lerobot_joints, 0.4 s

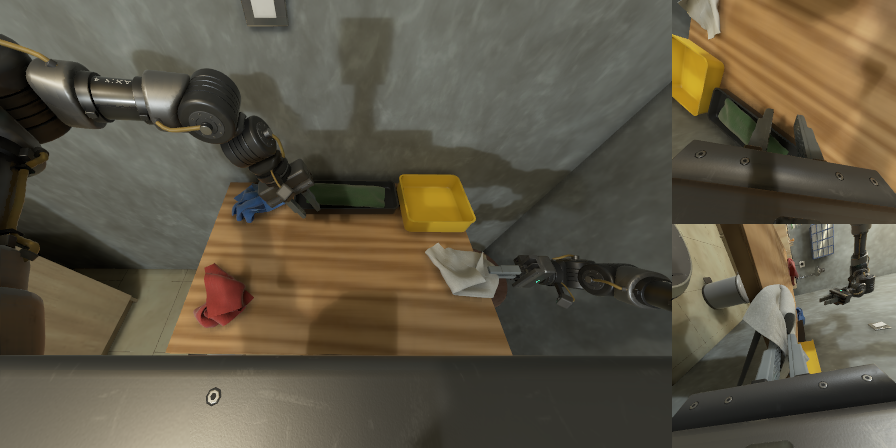R joints 39 69 -90 69 -6 83 -57, 376 -429 10, 6 99 -10, 1 10 99, 12. L joints 102 28 -106 114 -51 8 12, 476 67 160, -1 -43 -90, -24 88 -41, 30. Torso joints 717. Base. Head 0 55. Camera 122 0 602, 57 0 -82, 0 -100 0
{"right_j1.pos": 39.3, "right_j2.pos": 69.2, "right_j3.pos": -90.2, "right_j4.pos": 69.1, "right_j5.pos": -5.9, "right_j6.pos": 83.3, "right_j7.pos": -56.5, "right_grip.pos": 11, "left_j1.pos": 102.2, "left_j2.pos": 27.9, "left_j3.pos": -105.6, "left_j4.pos": 113.8, "left_j5.pos": -51.2, "left_j6.pos": 8.0, "left_j7.pos": 12.2, "left_grip.pos": 27, "t1.pos": 717.3, "forward.pos": 0.0, "left.pos": 0.0, "turn_left.pos": 0.0, "pan.pos": 0.0, "tilt.pos": 55.1}

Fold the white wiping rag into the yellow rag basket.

{"right_j1.pos": 39.2, "right_j2.pos": 68.8, "right_j3.pos": -90.2, "right_j4.pos": 68.2, "right_j5.pos": -5.8, "right_j6.pos": 83.8, "right_j7.pos": -56.6, "right_grip.pos": 0, "left_j1.pos": 102.2, "left_j2.pos": 27.9, "left_j3.pos": -105.6, "left_j4.pos": 113.8, "left_j5.pos": -51.2, "left_j6.pos": 8.0, "left_j7.pos": 12.2, "left_grip.pos": 27, "t1.pos": 717.3, "forward.pos": 0.2, "left.pos": 0.0, "turn_left.pos": 0.0, "pan.pos": 0.1, "tilt.pos": 55.0}
